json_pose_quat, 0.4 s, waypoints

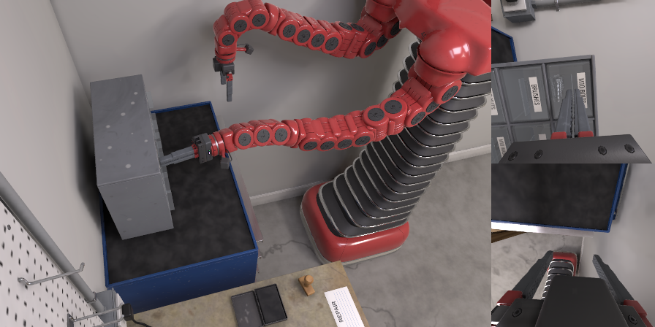R 705 -113 182, 0 0 -100, 0 -100 0, 80. L 965 216 261, 99 16 0, 0 0 100, 3. Camera 955 937 1158, -18 -58 -79, -96 27 3
{"right": {"position": [0.705, -0.113, 0.182], "rotation": [0.001, 1.000, -0.001, -0.002], "gripper": 0.080}, "left": {"position": [0.965, 0.216, 0.261], "rotation": [0.458, 0.459, 0.539, 0.538], "gripper": 0.003}}

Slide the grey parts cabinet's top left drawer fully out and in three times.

{"right": {"rotation": [0.001, 1.000, -0.001, -0.001]}, "left": {"position": [0.839, 0.215, 0.261], "rotation": [0.458, 0.460, 0.538, 0.538], "gripper": 0.000}}
